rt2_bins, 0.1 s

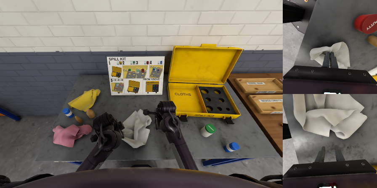R 393 -91 72, 0 12 -99, 100 0 0, 30. L 336 111 91, 10 -19 -98, 88 47 0, 2. Base. Head 0 52. Camera 129 0 717, 62 0 -78, 0 -100 0

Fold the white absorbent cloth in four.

0 127 132 126 128 128 124 185 128 128 128 128 128 128 248 128 128 128 128 128
